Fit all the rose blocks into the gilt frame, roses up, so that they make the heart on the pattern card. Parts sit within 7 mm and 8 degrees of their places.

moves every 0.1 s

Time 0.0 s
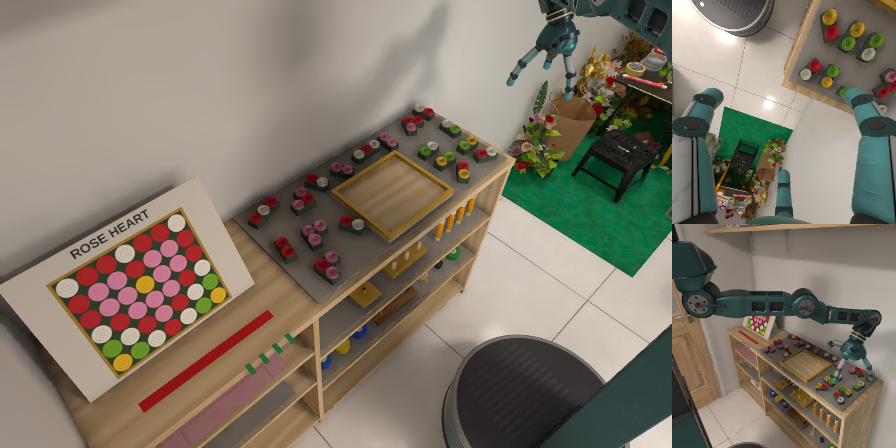C549 R637673528500600500443500582148t500416653i573542653m427542653e635595480

hold
hold
R498500502501501500500
R494501505503504500500
R490502509506506499500
R486503511508508499500
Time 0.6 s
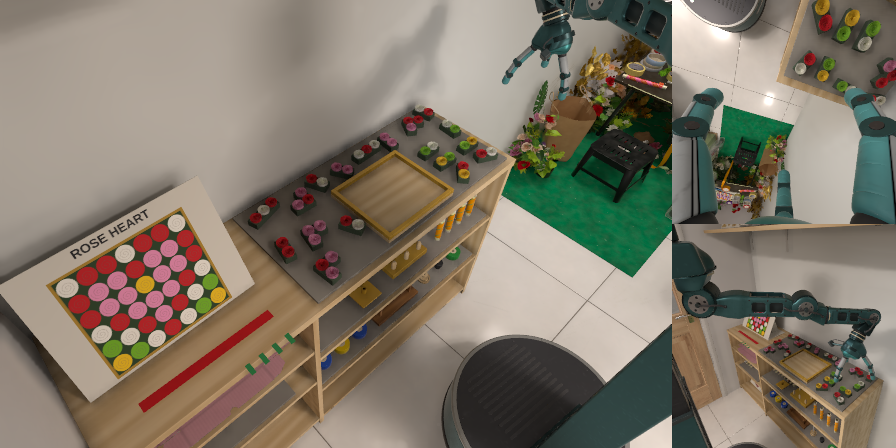C549 R634674531501600506449495586148t500416653i573542653m427542653e634597480

R483502514510511499500
R479501515511514500500e490512497
R476501516512516500500e490519496
R473501516512518501500e489516493
R470500515513520502500
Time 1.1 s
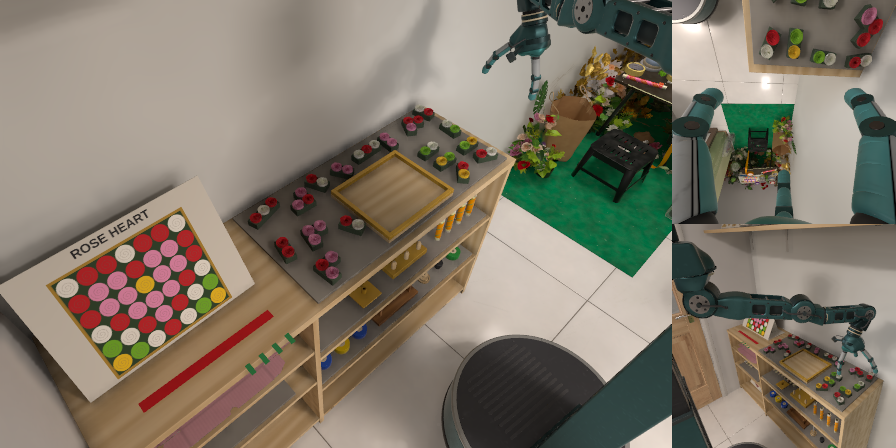C549 R622675539506597525474477594148t500416653i573542653m427542653e629603478

R468498513513522503500
R466497508512524504500
R464496504510525506500
R463496499508526507500
R462495493507527508500
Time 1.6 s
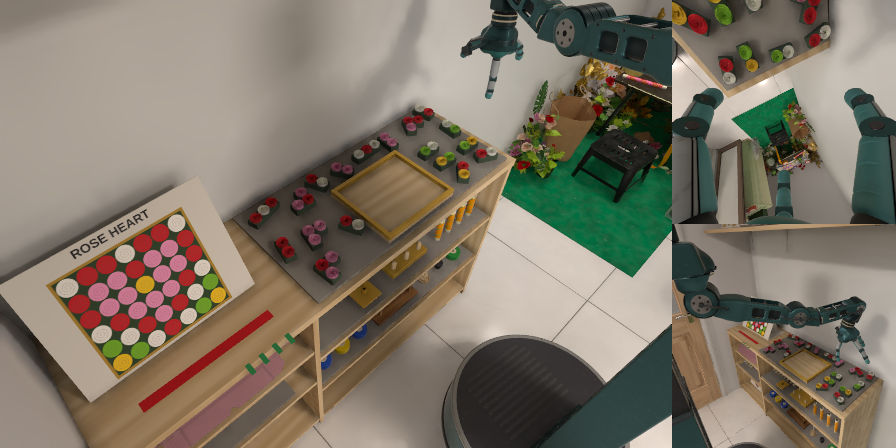C549 R603673542512591539520460589148t500416653i573542653m427542653e621612473

R462495487504527508500
R462496481501526509500
R462495477499525510500
R463496472497524510500
R464495468495522510500
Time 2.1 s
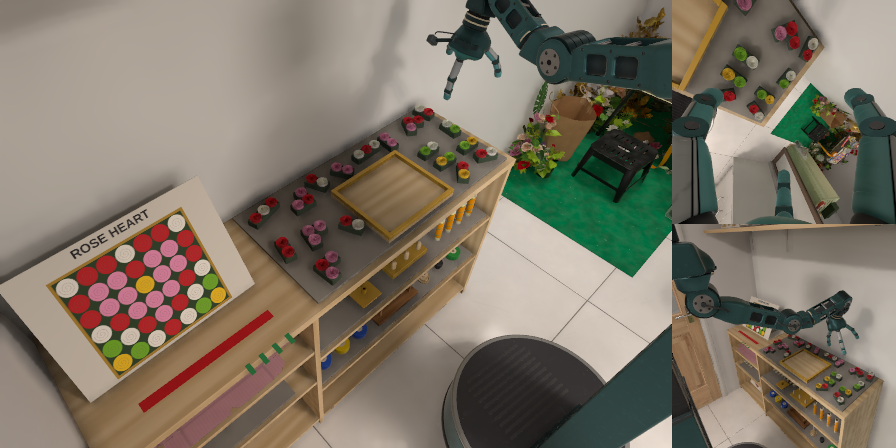C549 R583670530514594532563467570148t500416653i573542653m427542653e614622466

R466495465493520510500
R468495463492518510500
R471494463491517509500
R475494463490514507500
R478494466490512506500
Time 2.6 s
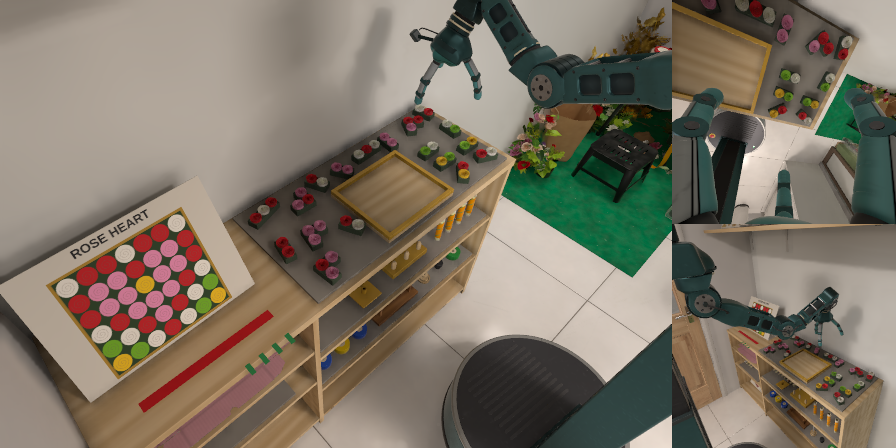C549 R568667510506599514585488551148t500416653i573542653m427542653e610631458

R481495468491510506500
R484495472492508505500
R488495477493506503500
R492496484494504502500
R495498489496503502500
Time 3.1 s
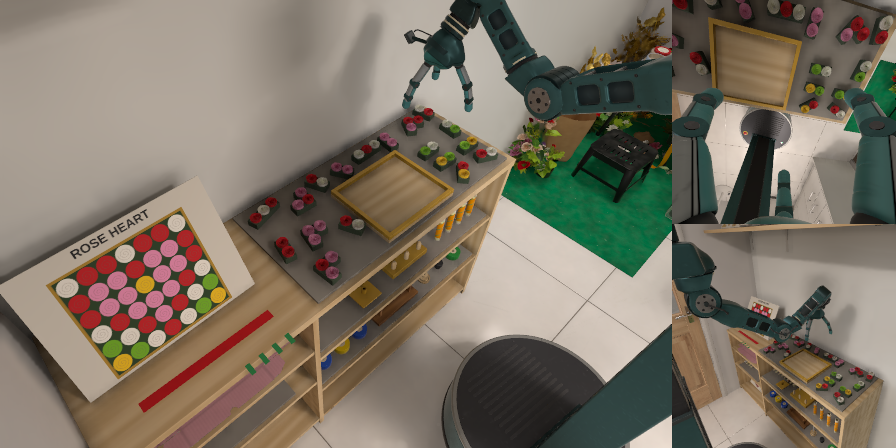C549 R561665497501600501591499541148t500416653i573542653m427542653e609635454

R497499495
hold
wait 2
Rt500505500i495497500m505497500
Rt500511500i491495500m509495500
Rt500512500i490494500m510494500
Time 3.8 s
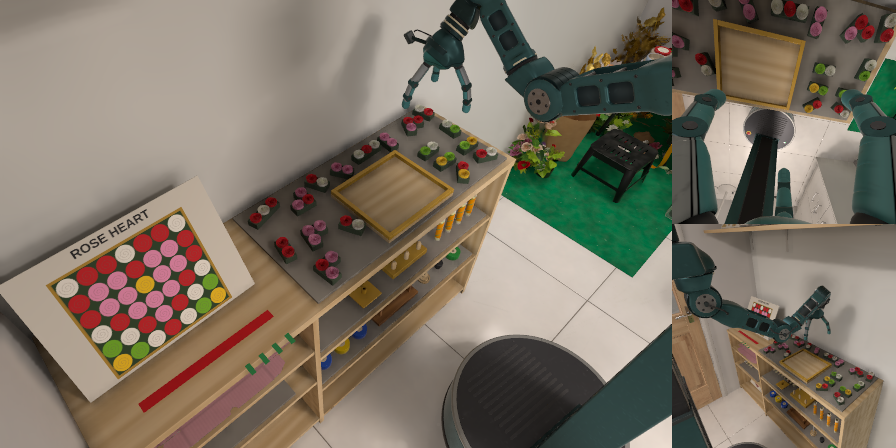C549 R560665496500600500592500540141t500421653i568539653m432539653e609636453

Rt500509500i491495500m509495500
Rt500506500i491495500m509495500
Rt500505500i491495500m509495500
Rt500505500i491495500m509495500
Rt500506500i491495500m509495500
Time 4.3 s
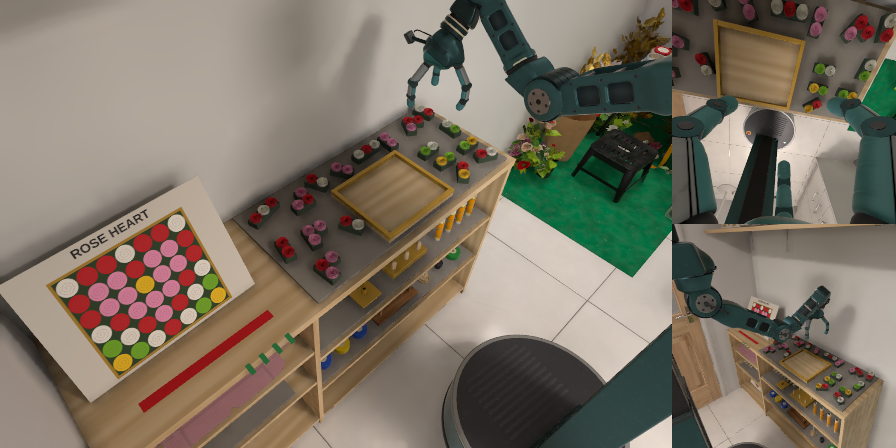C549 R560665496500600500592500540111t500433653i554531653m446531653e609636453

Rt500507500i490494500m510494500
Rt500508500i490494500m510494500
Rt500508500i490494500m510494500
Rt500508500i490494500m510494500
Rt500508500i490494500m510494500
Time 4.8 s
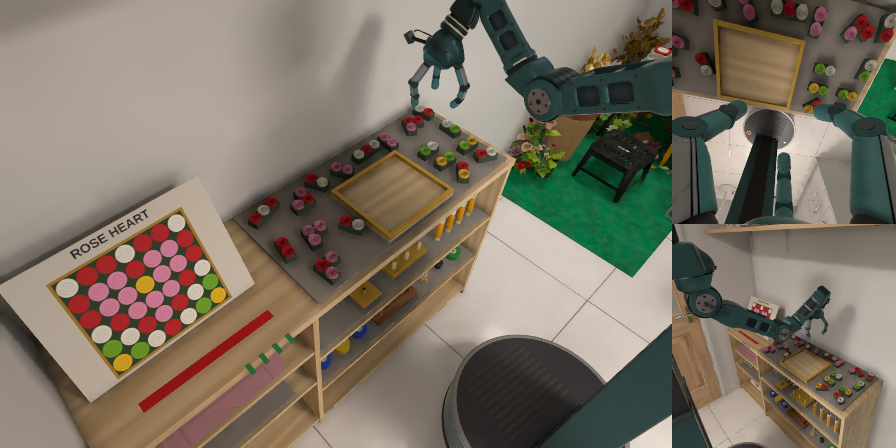C549 R560665496500600500592500540082t500444653i540523653m460523653e609636453

Rt500508500i489494500m511494500
Rt500511500i489494500m511494500
Rt500512500i489494500m511494500
Rt500512500i495497500m505497500
Rt500513500i495497500m505497500
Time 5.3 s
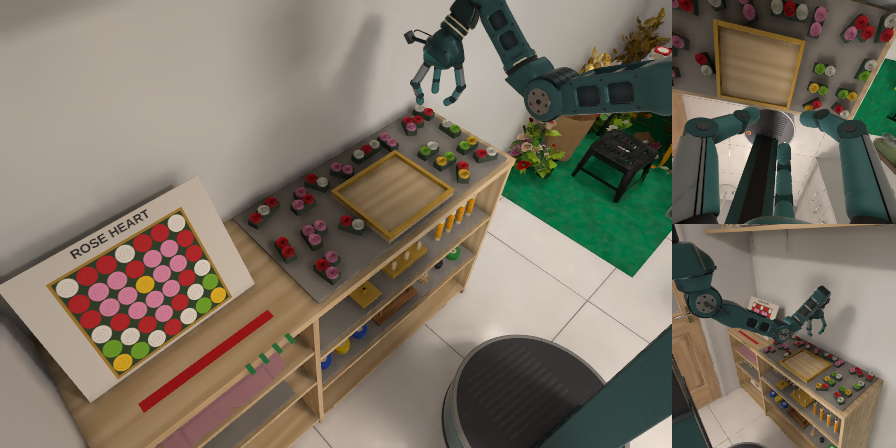C549 R560665496500600500592500540049t500460653i526515653m474515653e609636453

Rt500513500
Rt500504498i492495497m508495497
Rt500513495i481489491m519489491
Rt500503499i498499499m502499499
Rt500510498i493496497m507496497
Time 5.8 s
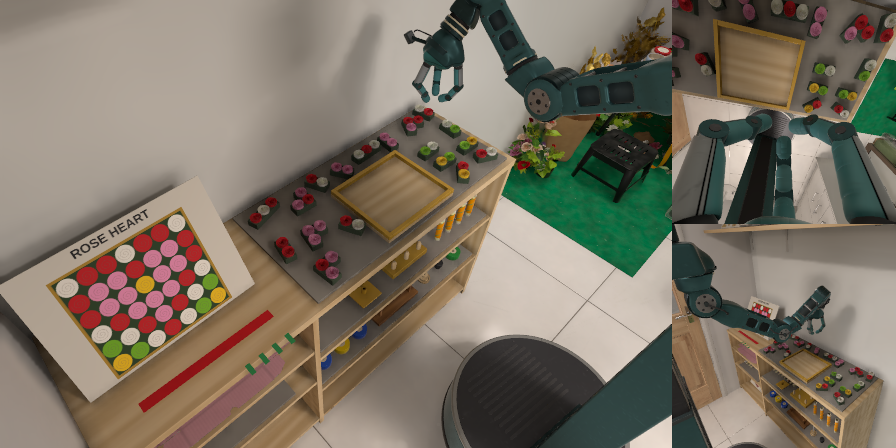C549 R560665496500600500592500540018t500477650i512507648m488507648e609636453

Rt500497503i511506505m489506505
hold
hold
Ri504502501m496502501 B500500501
B500500510
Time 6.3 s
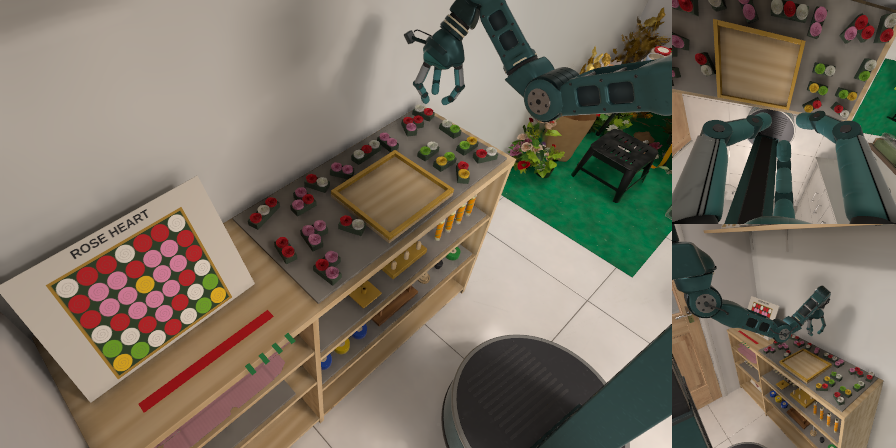C549 R560665496500600500592500540035t500474653i522513653m478513653e609636453

B500500527
R499500499 B500500546
R498500498 B500500559
B500500565
R499500498 B500500563
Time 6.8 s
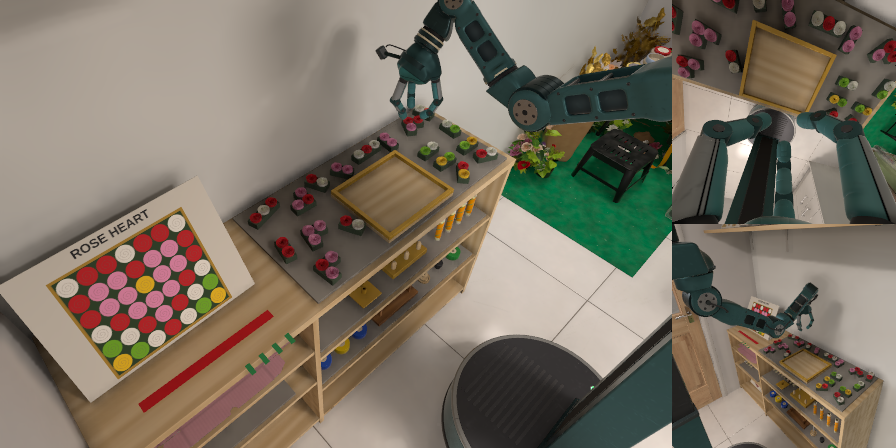C549 R542665479500600500584500555036t500474653i523513653m477513653e597636444

B500500554
B500500539
R502500502 B500500520
B505500508
R501500503 B516500509
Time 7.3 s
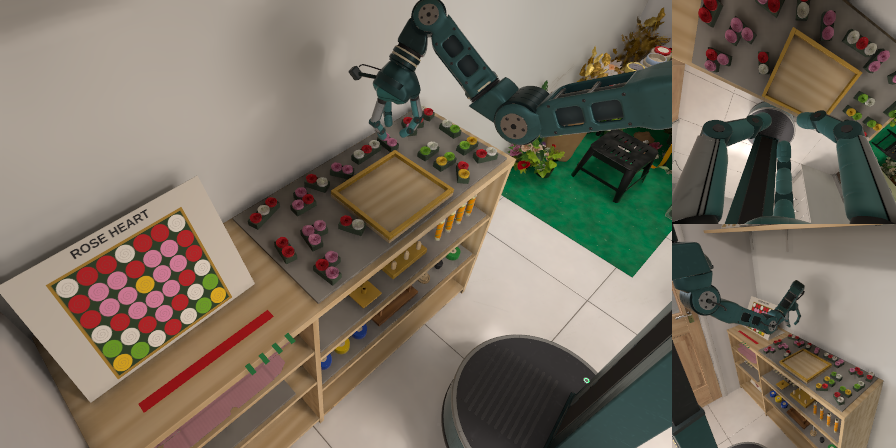C549 R531664464500600501576500564036t500474653i523513653m477513653e589636437

B531500518
R496502502 B544501527
B554502534
B560502538
B562502538
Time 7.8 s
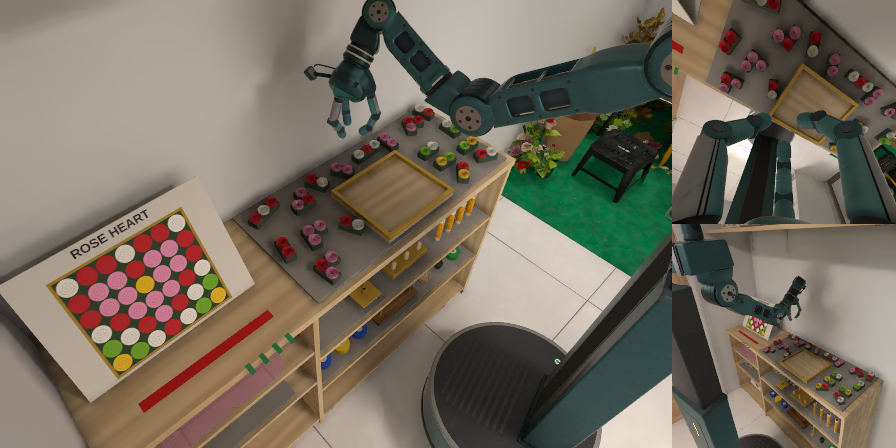C549 R504665465500600500570500572036t500474653i523513653m477513653e565636444

B561502537
R501499498 B555502534
B545501528
R501499499 B532501520
B518500511
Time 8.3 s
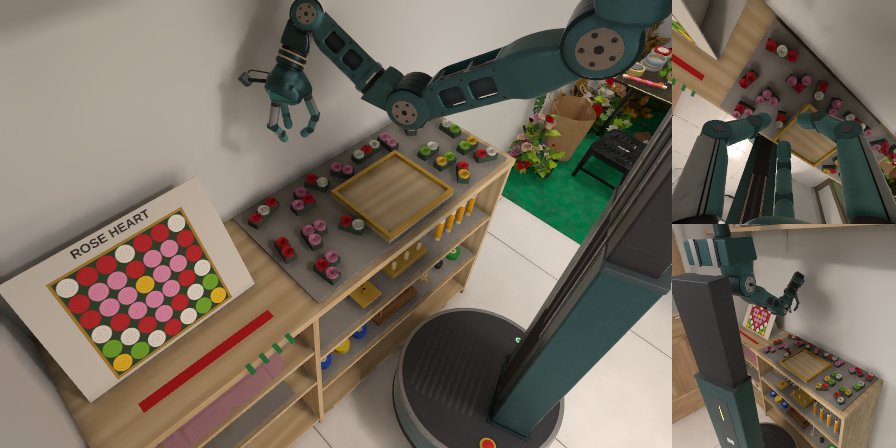C549 R473665463500600500561500579036t500474653i523513653m477513653e538636448

R505497499
hold
hold
hold
hold
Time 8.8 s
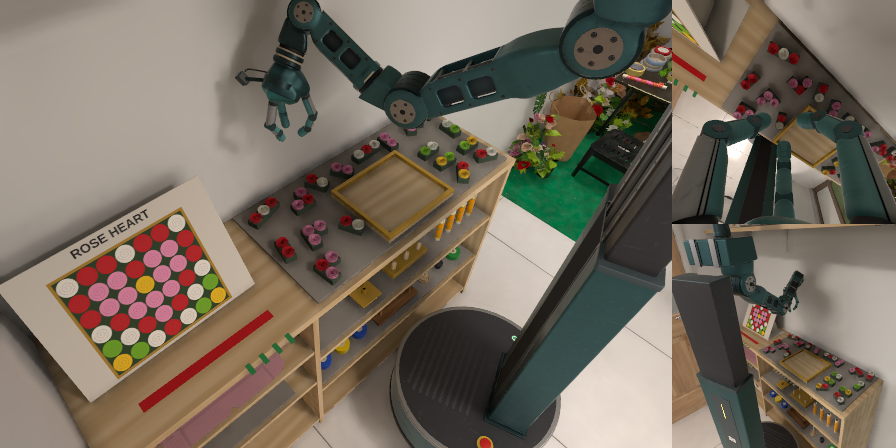C549 R474664462499600500561500579036t500474653i523513653m477513653e536636448

hold
hold
hold
hold
hold
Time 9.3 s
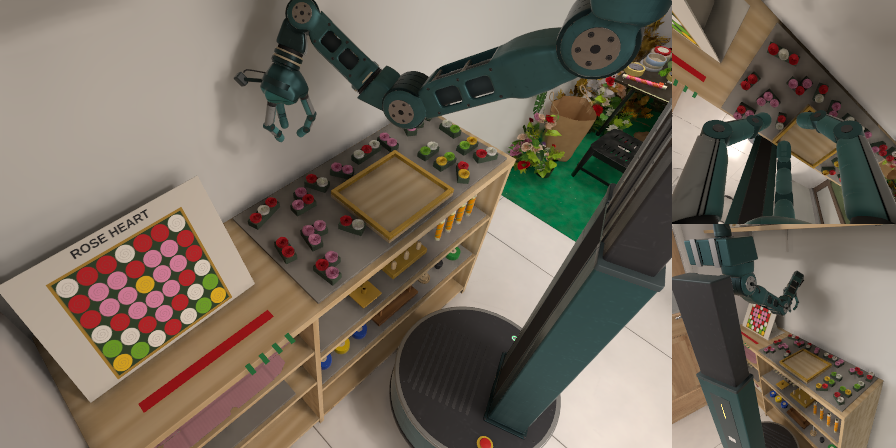C549 R473664462500600500561500579036t500474653i523513653m477513653e536636448

R502503505500501500500
R507506511500502500500
R516511521500504500500
R524514530501506501500
R532517538501508501500
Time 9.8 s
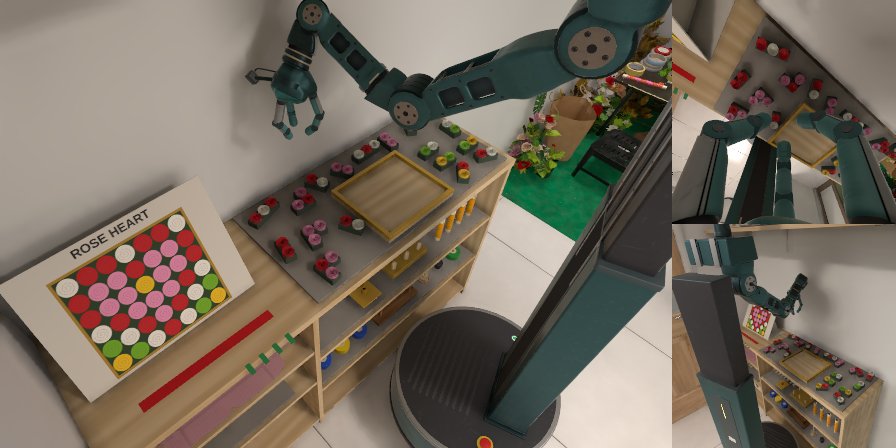C549 R479669470499600501565500576036t500474653i523513653m477513653e541639451

R537520541501508501500
R540521542501509501500
R541520541501509500500
R543518539501510500500
R545517538501510500500
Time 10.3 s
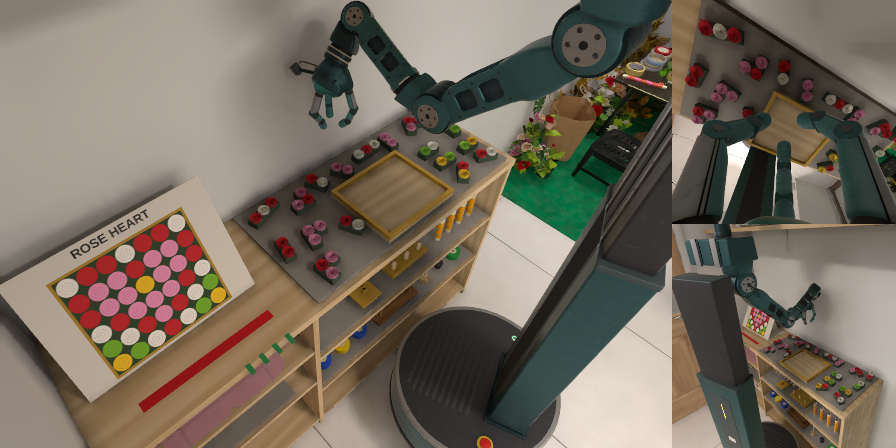C549 R499679492498600502577500564036t500474653i523513653m477513653e556647458

R546516538501510500500
R547514537500510499500
R548513537500510499500
R549512536499510499500
R549511534499510499500
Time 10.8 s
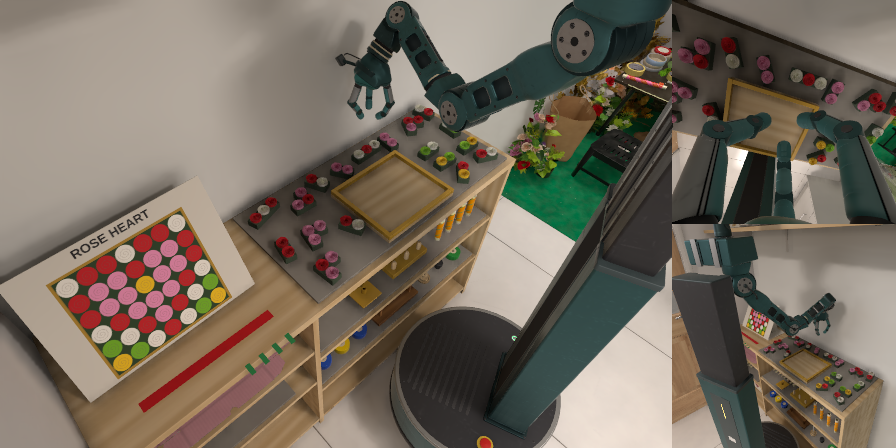C549 R524686512499600502587500549036t500474653i523513653m477513653e570650464

R549509532499510499500
R546508528499509499500
R539506522499508499500
R528504515500506499500
R517502509
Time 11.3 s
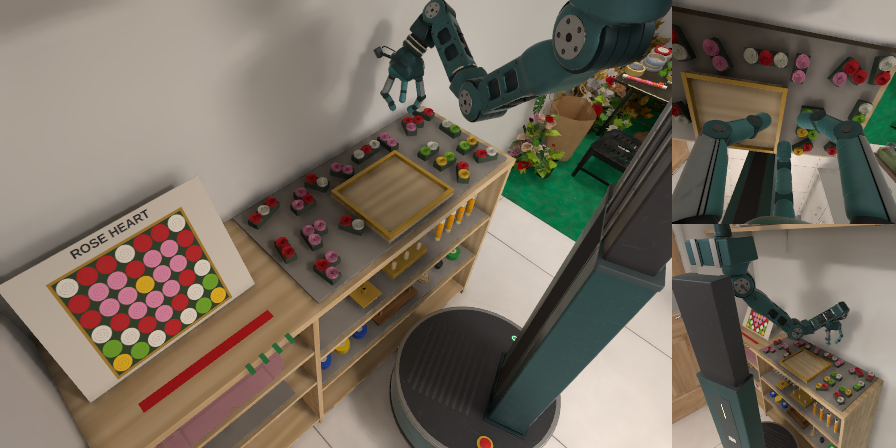C549 R546690525500600500594500535036t500474653i523513653m477513653e581649470

R507501504500501500500
hold
R500500500
hold
hold
R500497499
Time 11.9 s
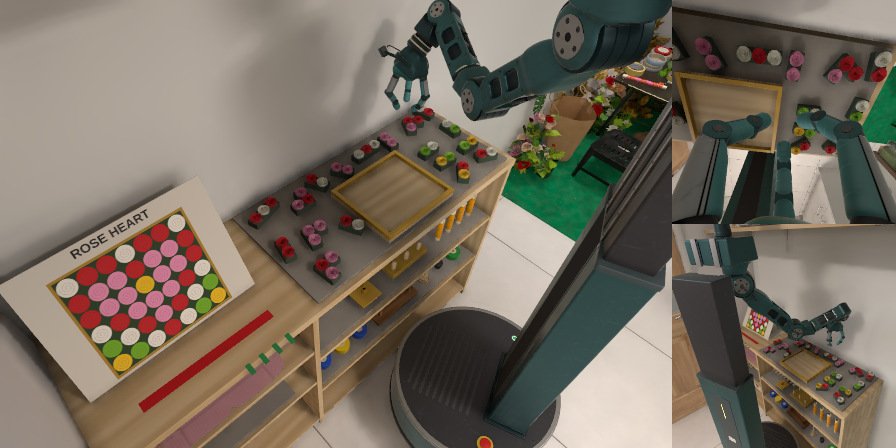C549 R548690526500600500594500534036t500474653i523513653m477513653e582649470

R500491499e500491500
R500483500e500482500
R500478500e500477500
R500480500e500478500
R500485500e500484500
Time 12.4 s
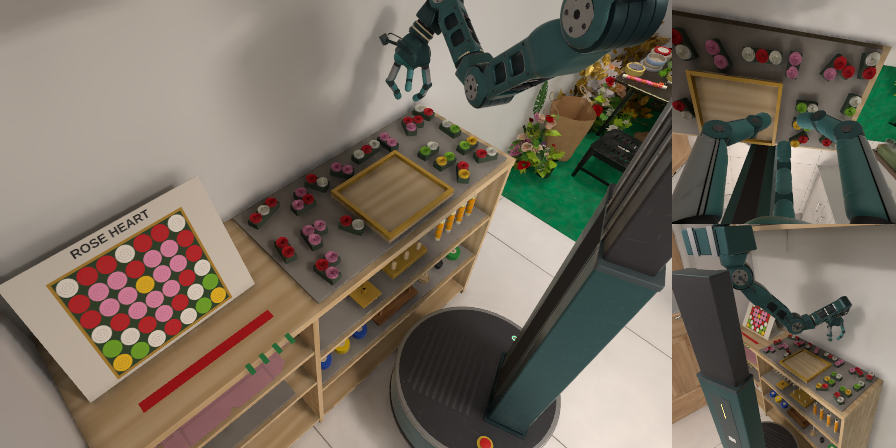C549 R548681526500600500594500534036t500474653i523513653m477513653e582641470

hold
hold
hold
hold
R504504498500499500500
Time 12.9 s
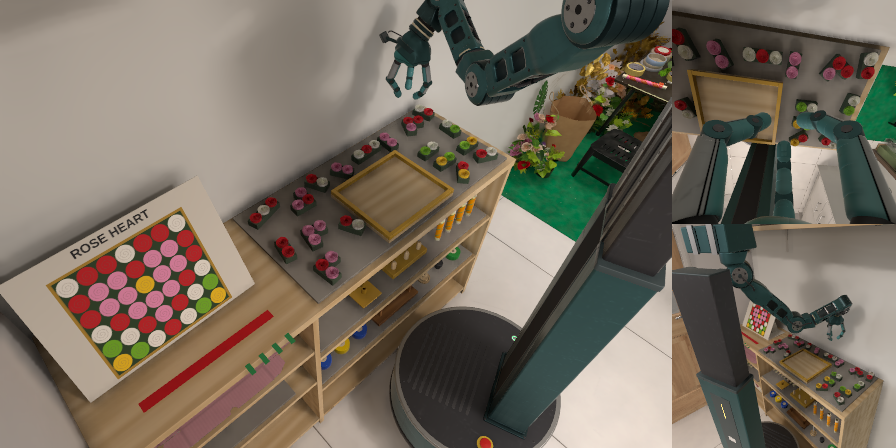C549 R548681526500600500594500535036t500474653i523513653m477513653e582639470

R509511496500496500500
R518521493500493500500
R526530490500490500500
R533539488500487500500
R536545487500486499500
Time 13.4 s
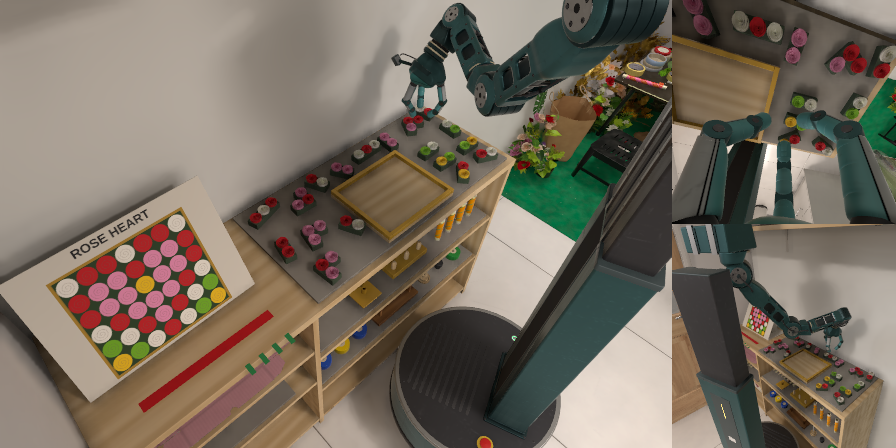C549 R560695522500600500587500550036t500474653i523513653m477513653e587643466

R536549487500486499500
R535549487500487500500
R530544489500489500500
R525537491500491500500
R517526494500494499500
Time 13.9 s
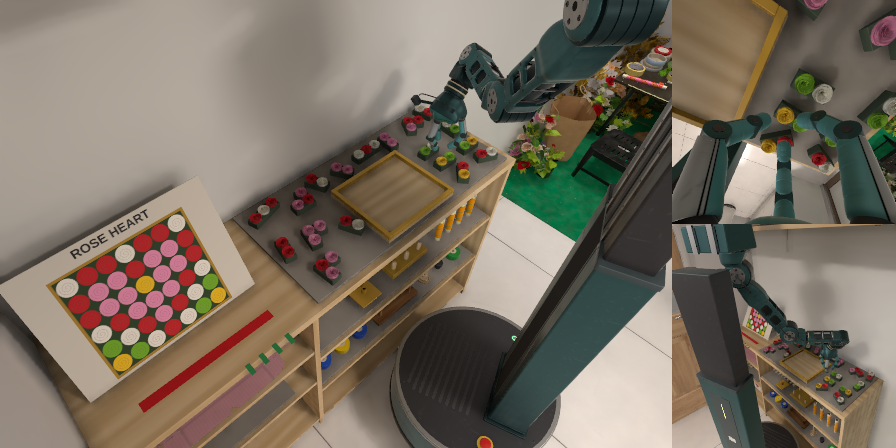C549 R576718516500600499575501566036t500474653i523513653m477513653e593646463

R511516496501496499500
R505507498
hold
hold
hold
hold
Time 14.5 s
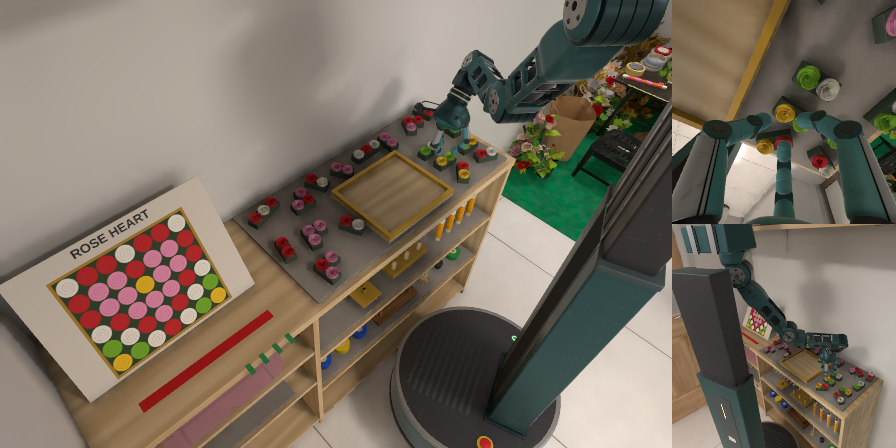C549 R578721515500600501573499568036t500474653i523513653m477513653e594646463

R499509502
R499518503
R500521502
R500520501
R500515500
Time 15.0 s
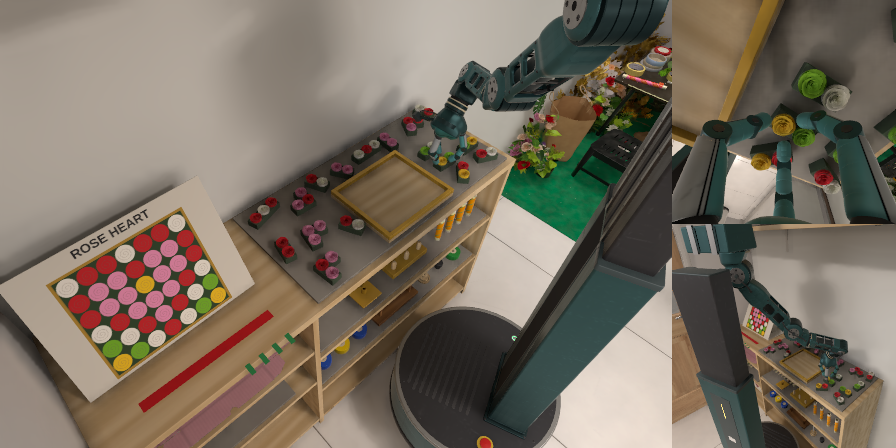C549 R578730516500600500573500568036t500474653i523513653m477513653e594642468

R500509500
hold
hold
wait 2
Rt500506500i495497500m504497500
hold
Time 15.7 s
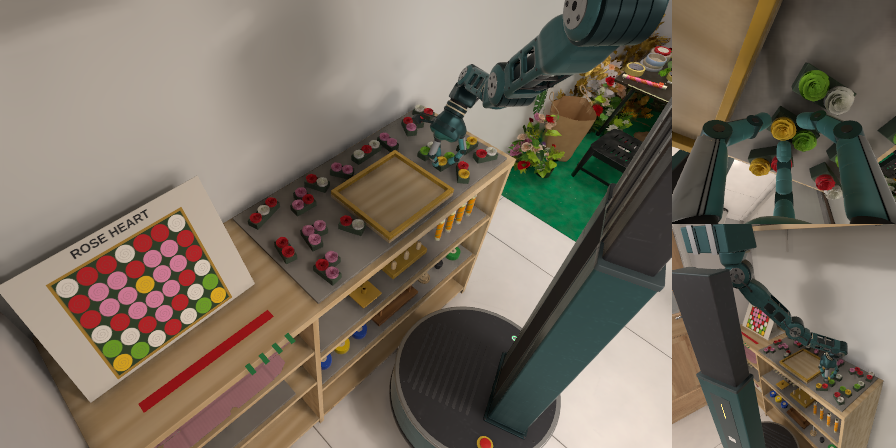C549 R578731516500600500573499568035t500475653i522513653m478513653e594641470

Rt500506500m505497500
Rt500501500i499499500m501499500
Rt500507497i492495496m508495496
Rt500513493i484491491m516491491
Rt500517492i479488488m521488488
Rt500516492
R500500500
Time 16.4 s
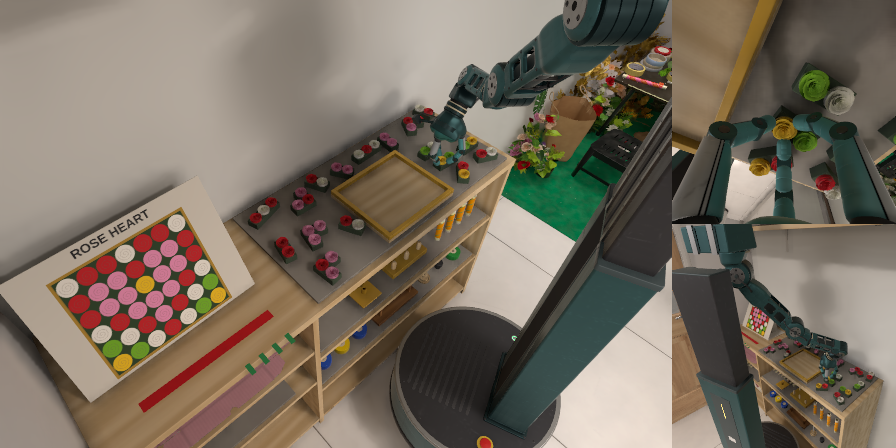C549 R578731516500600500573499568026t500480652i519511652m482511652e594641470

R500501500
R500499500
R500494500
R500487500
R500478500
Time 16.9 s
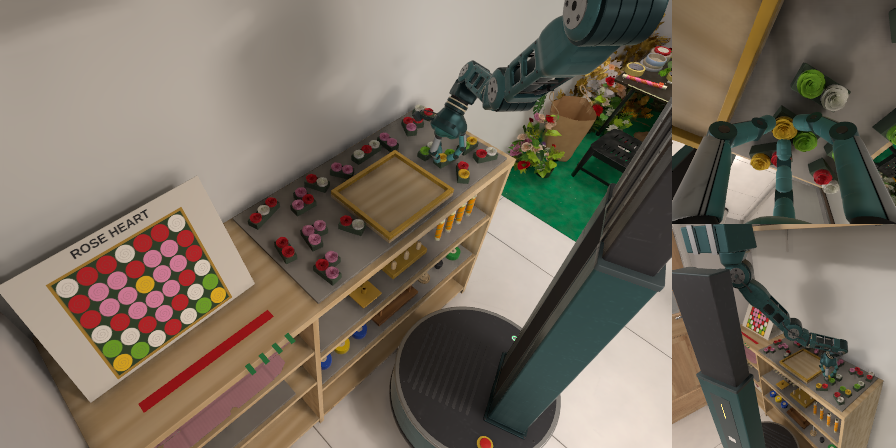C549 R578728516500600500573499568025t500480652i519511652m482511652e594642468

R499473497
R496472493
R489475484502501501500
R482481472504502502500
R474487460504503502500
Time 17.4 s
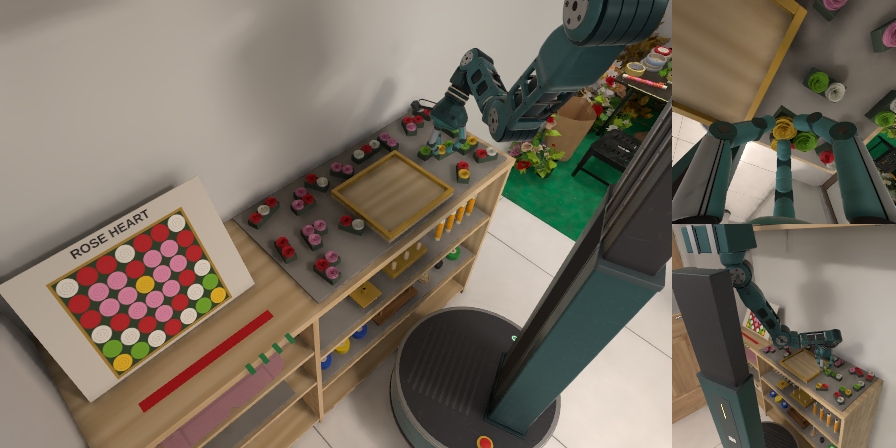C549 R573715508499600505575498567025t500480652i519511652m482511652e593651454

R468491452503503502500
R465495448
R465498447498500501500
R465501448497499500500
R465503448497498500500
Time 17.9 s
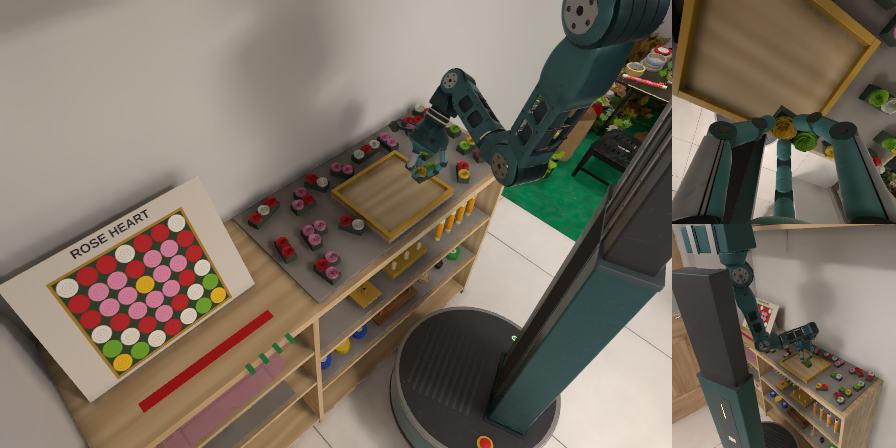C549 R555714481498600505575498566025t500480652i519511652m482511652e592659430

R465505448497496500500
R465506448497494500500
R467507451498494499500
R471507457498495499500
R478506467498496500500
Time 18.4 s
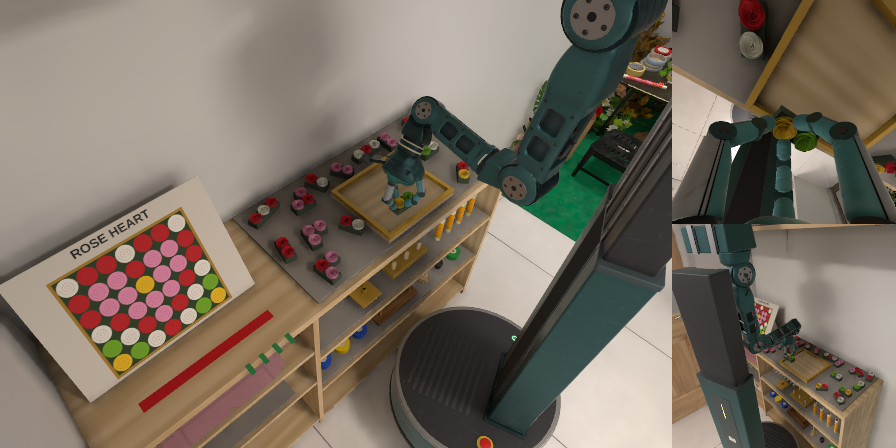C549 R539717456501600501569499572025t500480652i519511652m482511652e594660419

R486505479498497501500
R492503489499498501500
hold
R499500499
hold
hold
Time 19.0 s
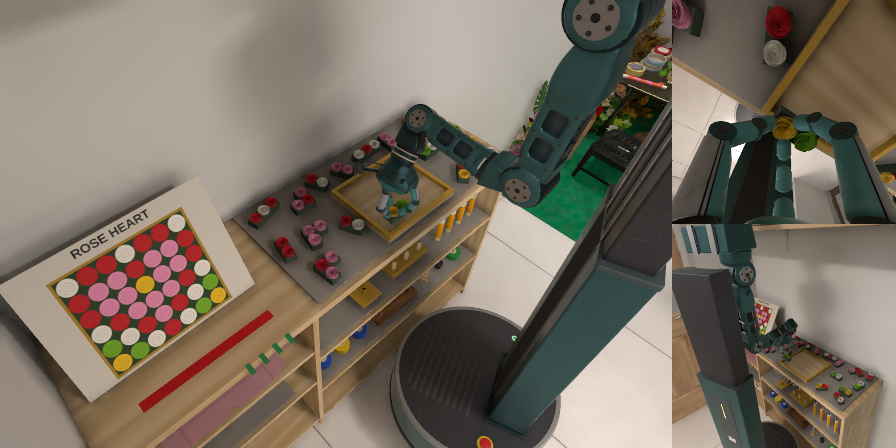C549 R536718451500600500567500574025t500480652i519511652m482511652e595660418

hold
R500503500500501500500
R500507500500502500500
R500511500500502500500
R500514501
R500515501
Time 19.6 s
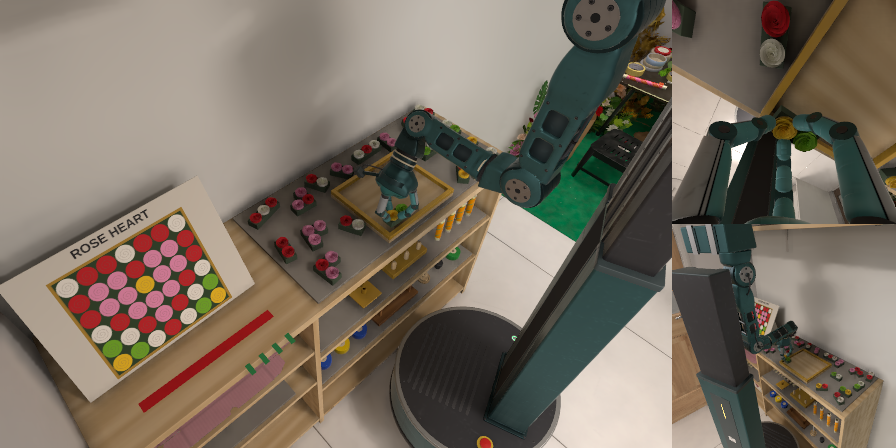C549 R536722451500600500569500572025t500480652i519511652m482511652e595660418

R500514501
R500512500
R500510499
R500510498i480488488m518490491
R501511498
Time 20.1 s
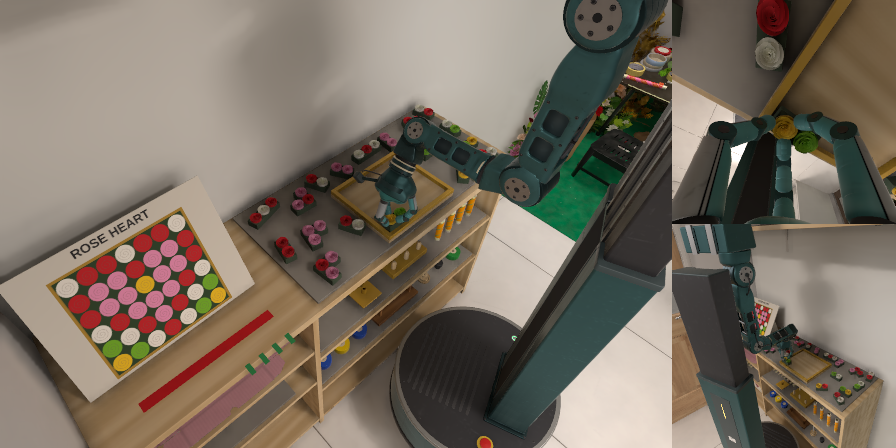C549 R535726452499600500569500572024t500479652i520511652m485509649e594660419

Ri479488488m514492494
Ri478487487
hold
hold
R501500498t500508497i489493495m508496497
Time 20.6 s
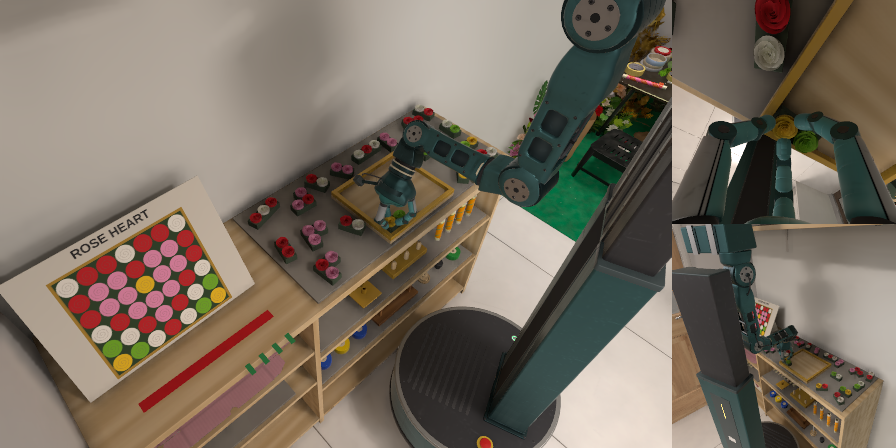C549 R535728452499600500569500573025t500479652i520512652m484509650e594660418

R500499499t500501500i499500500m501500500
Rt500499500i501500500m499500500
Rt500499500i501501500m499501500
Rt500498499i501501499m498501499
R500499500
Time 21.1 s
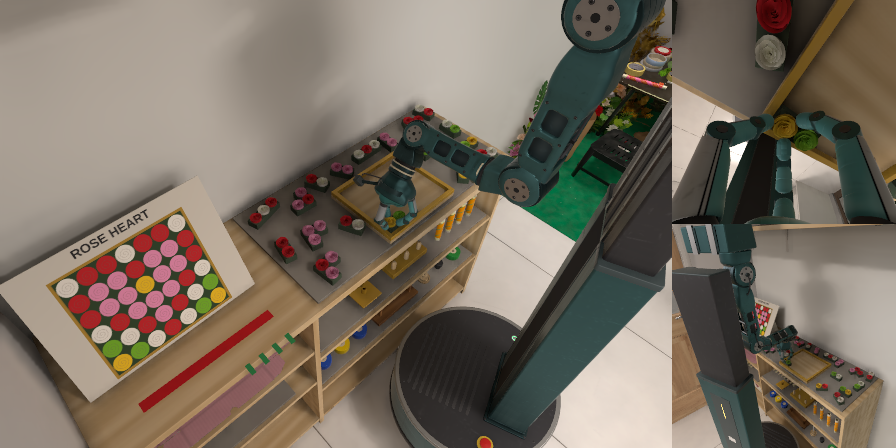C549 R536728451500600500569500572030t500477653i522513653m482510650e594660418

R500493500i501501500
R499487500t500498500m499500501
R496483501500496500500m498501502
R490482501500490499500m497502502
R479485504500480500500
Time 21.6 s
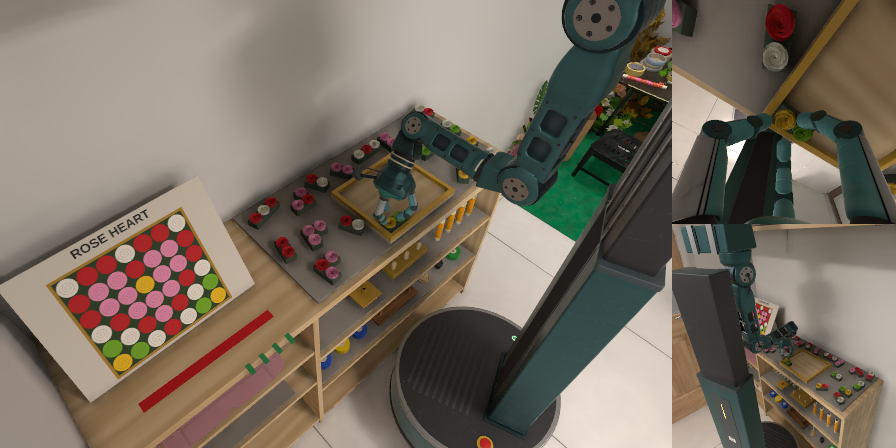C549 R534722451500600500564500577034t500474652i523513653m480512651e593660420

R469490505500470500500m498501501
R461495507500463500500
R457499507500460499500m499501501
R458503506499462500500
R464505505499467500500
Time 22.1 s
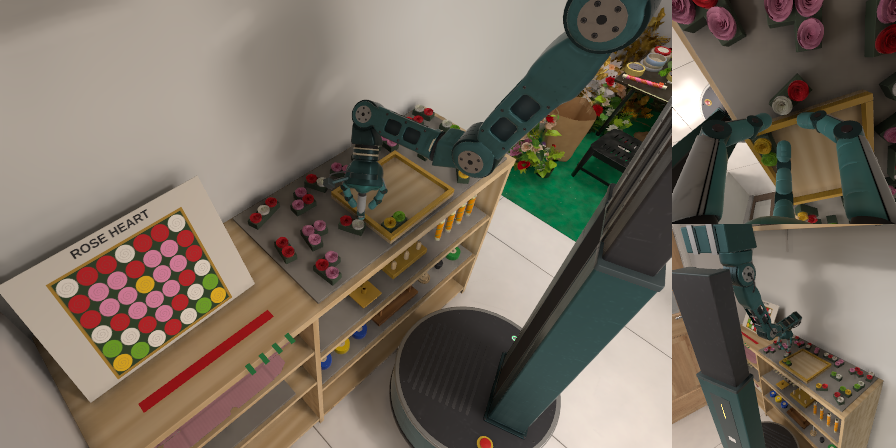C549 R514720454500600500506500600036t500474652i523513653m478513652e569653435

R475504504500476500500
R485502502500485500500
R494501500
hold
R500500500500500500500
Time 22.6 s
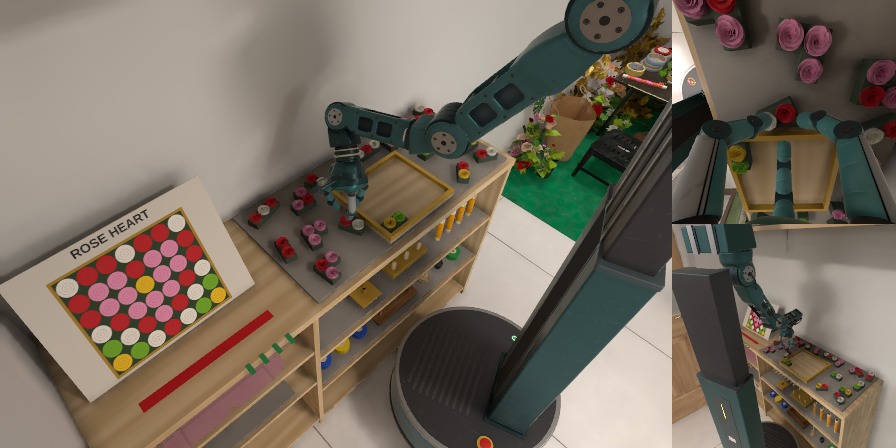C549 R507721455500600500482500598036t500474652i523513653m477513653e558647439

hold
hold
hold
R499510501500498500500
R499519502500497500500
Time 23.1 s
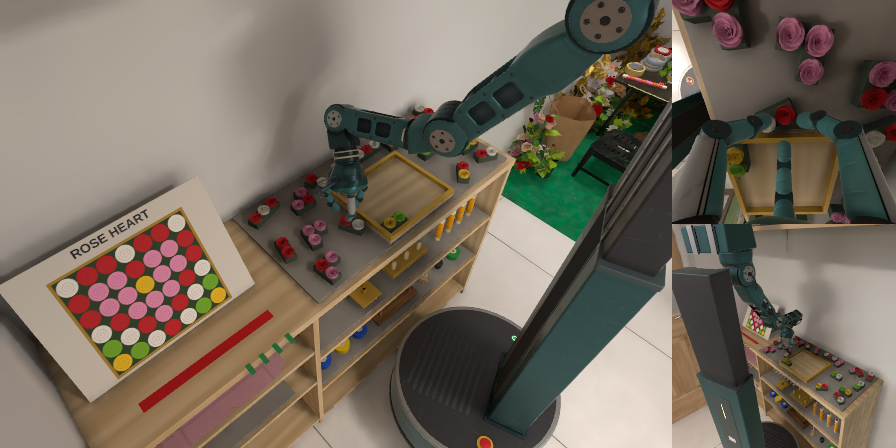C549 R507722455500600500481500598036t500474652i523513653m477513653e557647440

R499522501500497500500
R499520501
R499514500
R500508500
R501504500
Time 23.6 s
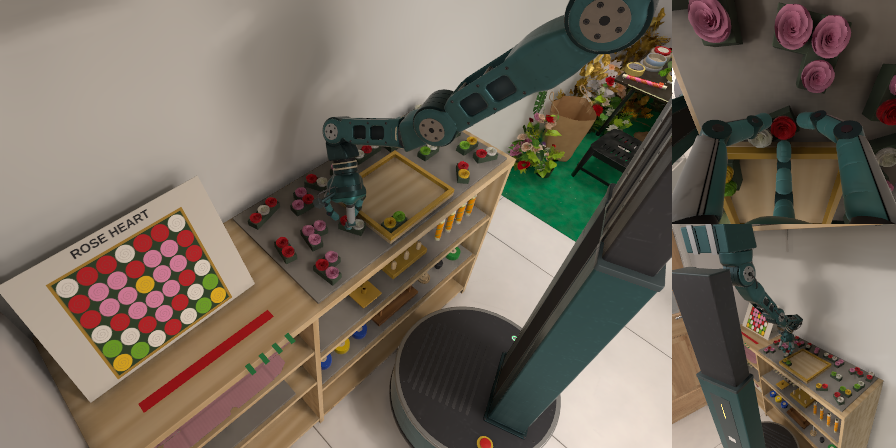C549 R506731456501600500478500598036t500474652i523513653m477513653e552642443

hold
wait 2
Rt500504501i495497500m504497500
hold
Rt500504500i495497500m505497500
Rt500503500i495497500m502499500
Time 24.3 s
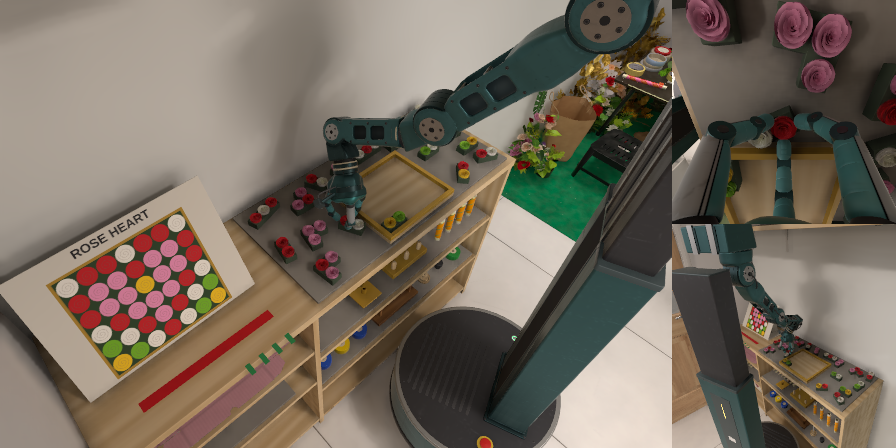C549 R506731456500600500478500598029t500477653i520511653m480511653e552642443

Rt500507497i492495496m508496496
Rt500513495i485491492m515491492
Rt500517491i479488486m521488487
Rt500517492i480488488m521488488
Rt500514493i483491491m518489490
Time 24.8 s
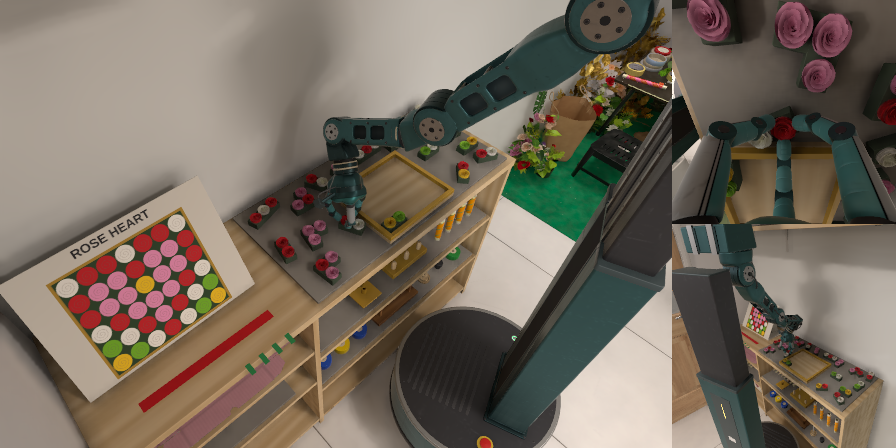C549 R506731456501600500478500598026t500479652i518510652m481511653e552642443

R500502500t500512495i487493493m515491492
R499500500
R499494500
R500486500
R500477500m515491492
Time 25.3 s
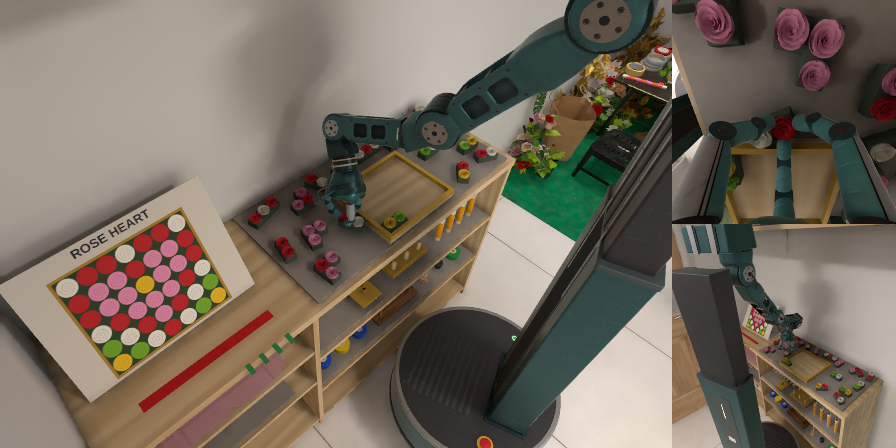C549 R506728456500600500478500598026t500479652i518510652m481511653e553644442

R501473500501501502500m515491492
R502471500501503504500t500513494i485492492m517489491
R507474501502508507500t500515493i483491491m519488489
R511478503504515512500t500517492i481490489m521487487
R518484505504524512500i481490490m521487488
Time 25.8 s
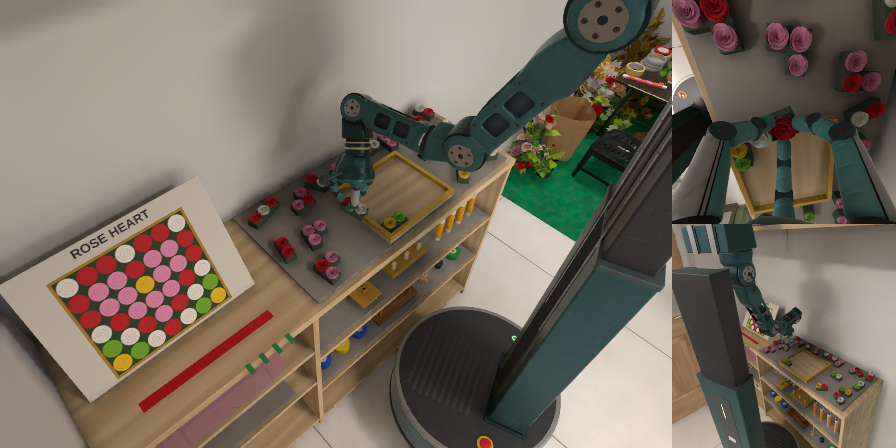C549 R509714457488599505494494600026t500479652i517510652m481511652e567652435

R524490507500533508500m521487488
R526495509496539503500m521487488
R526498510494542500500
R525500510493542499500
R525502509494542498500
